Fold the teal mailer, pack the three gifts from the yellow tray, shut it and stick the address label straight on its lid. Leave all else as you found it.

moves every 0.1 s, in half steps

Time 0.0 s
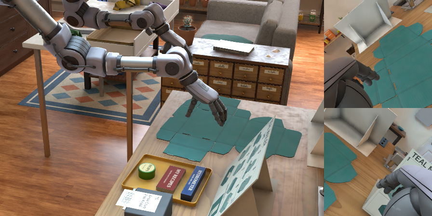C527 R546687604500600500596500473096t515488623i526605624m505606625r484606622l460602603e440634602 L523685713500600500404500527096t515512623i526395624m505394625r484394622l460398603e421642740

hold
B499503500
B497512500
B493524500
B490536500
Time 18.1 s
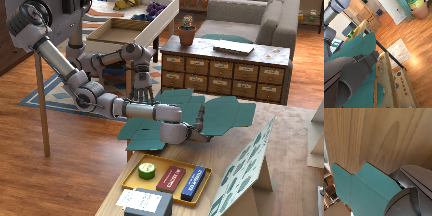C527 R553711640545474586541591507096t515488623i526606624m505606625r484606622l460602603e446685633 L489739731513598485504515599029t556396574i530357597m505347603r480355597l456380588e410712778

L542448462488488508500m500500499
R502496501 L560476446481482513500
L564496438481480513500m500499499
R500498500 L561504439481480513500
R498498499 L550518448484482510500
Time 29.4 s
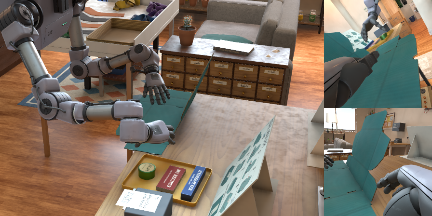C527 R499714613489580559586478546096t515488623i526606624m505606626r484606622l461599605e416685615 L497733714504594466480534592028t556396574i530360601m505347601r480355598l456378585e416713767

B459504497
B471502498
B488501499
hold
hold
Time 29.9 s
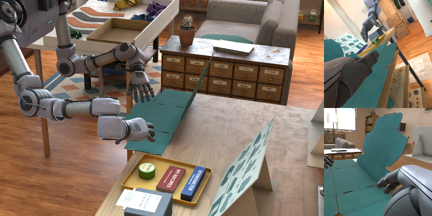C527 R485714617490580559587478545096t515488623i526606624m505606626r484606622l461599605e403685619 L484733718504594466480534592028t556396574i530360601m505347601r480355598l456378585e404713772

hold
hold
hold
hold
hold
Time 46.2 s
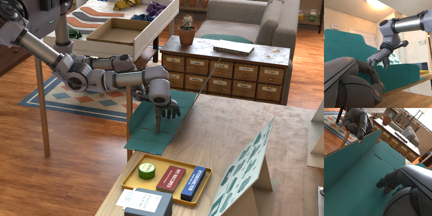C527 R511729668500600505529495596096t515483620i526606624m505606625r484606622l461601604e431681665 L484730711494559419437561549000t533422595i526390622m505460564r489463559l473464554e396713785

L493502502
hold
hold
hold
L500498544506506505500
L506498588512512507500
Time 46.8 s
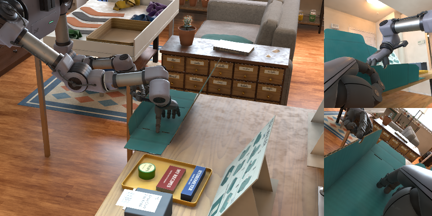C527 R511729667500600505529495596096t515484620i526606624m505608625r484606622l461601604e431681665 L484730714491560420437559551000t533422595i526390622m505460564r489463559l473464554e397712790

Rm500492502 L521500607515514507500
Rm500492502 L531504601512512507500
L543510587508512506500
L557512575507512504500
R490518500m500493502 L565502538510512498500
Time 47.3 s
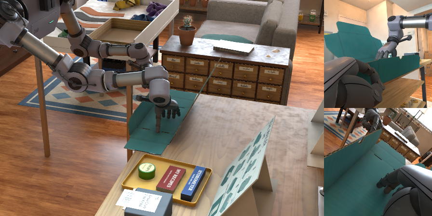C527 R511729668500600505529495596096t515483620i526606624m505606625r484606622l461601604e431681665 L494731740479567429441550564000t533422595i526390622m505460564r489463559l473464554e414703813

Rm500494502 L564494501510512490500
L557490474513512485500
L552488465518514481500i500499499
L542488462519516480500
L530488460519518477500
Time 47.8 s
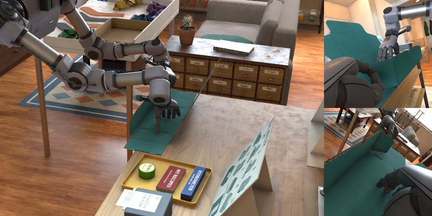C527 R511729668500600505529495596096t515484620i526606624m505606625r484606622l461601604e431681665 L510729736481579441458548577000t533422595i526392622m505460564r489463559l473464554e432702799

L518490463517518476500
L509492466516518477500i500497499
Rm500494502 L505492468516520477500
L501490470513522477500i500497499
L497492472512524479500
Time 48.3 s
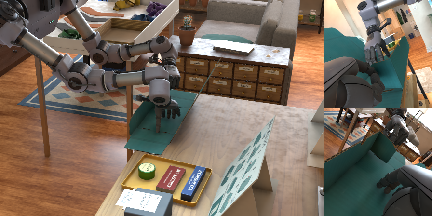C527 R511729668499600505529495596096t515484620i526606624m505606625r484606622l461601604e431681665 L514726727490590457484542590000t533422595i526390621m505460564r489463559l473464554e439702784

Rt501500500 L496492473511524478500
L493492474509524479500
L488492477511526480500
L483494476510526482500
L477496478510526482500
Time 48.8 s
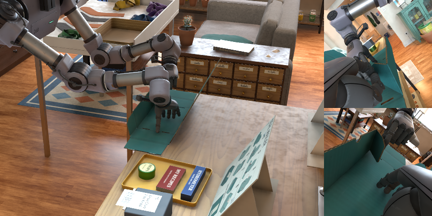C527 R511729668499600505528495596096t515484620i526606624m505606625r484606622l461601604e431681665 L513724720500594466514533593000t533422595i527389621m505460564r489463559l473464554e442700773

L466498482510528482500
L460498485510524485500i500500501
L471502494506514492500
Rt500501500 Li500501500
Li500499499
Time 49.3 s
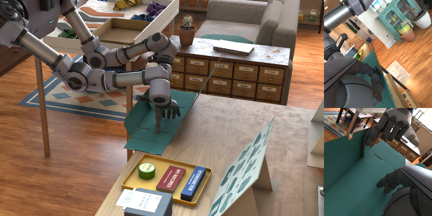C527 R511729668499600505528495596096t515484620i526606624m505606625r484606622l461601604e431681665 L506724717505596472533525591000t533422595i527388621m505460564r489463559l473464554e439702767

hold
Li500501500
L497500500
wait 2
Li500501500
hold
Rt499500500
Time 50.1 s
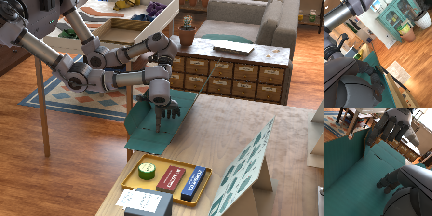C527 R511729668500600505529495596096t515484620i526606624m505607625r484606622l461601604e431681665 L507724717505596472533525591000t533422595i526390621m505460564r489463559l473464554e439702767

Rt499500500 L500502503i500501501
Rt499500501 L518500507497494503500i500502501
L537500512495486509500i500501501
L541504526493480515500
L535508536490476518500i500499500
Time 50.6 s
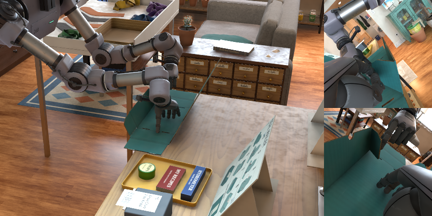C527 R511729668499600505529495596096t514483620i526606624m505607625r484606622l461601604e431681665 L513724720501595469522530593000t533422595i526391622m505460564r489463559l473464554e444699771

Rt500501500 L523512542492474519500
L513512544491474521500i500499499
L503514549488478521500
L497514554488480521500
L493508543490480525500
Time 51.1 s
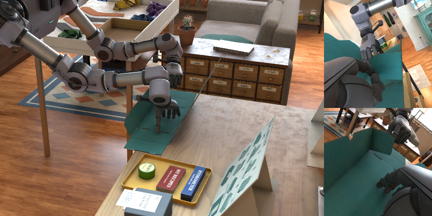C527 R511729668500600505529495596096t514484620i526606624m505606625r484606622l461601604e431681665 L517727733489590458492541591000t533422595i526390621m505460564r489463559l473464554e444698786

L489502530492480529500
L489498522492478529500
L491498524493478528500
L491498524493478528500
Rt501500500 L492498522493478531500
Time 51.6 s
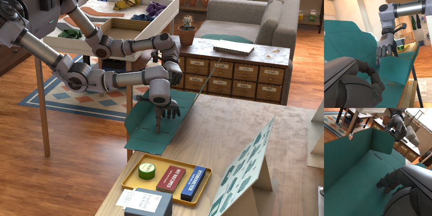C527 R511729668499600505529495596096t514484620i526606624m505607625r484606622l461601604e431681665 L514725739475582448462541583000t533422595i526390621m505460564r489463559l473464554e440699796

L495496522494480529500
L499494523496480530500
L504492524496480530500
Rm500493503 L506490521496480530500
L510488519497480532500
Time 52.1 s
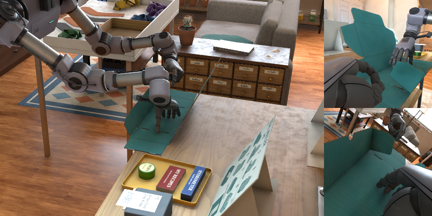C527 R511729668500600505529495596096t515484620i526606624m505606625r484606622l461601604e431681665 L515723744465571440439531573000t533422595i526390621m505460564r489463559l473464554e439697803

L516488518499480533500
L525486513500480531500
L535488505502482530500
Rm500494501 L556492489503482528500
L574496476504484524500
